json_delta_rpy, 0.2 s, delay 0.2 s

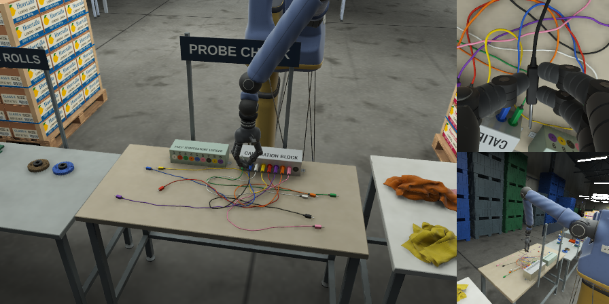R -143 -883 173, -1 -1 -100, -92 -39 1, 7, tips 0 -15 175, 15 14 177, -15 15 177. Base. Camera 34 -2289 1123, -15 83 -54, 98 18 0

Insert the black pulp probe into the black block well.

{"arm": {"position": {"x": 0.0, "y": 0.5, "z": 0.4}, "grip": 0.00}, "base": {"forward": 46.6, "left": -7.9, "turn_left": -1.7}}
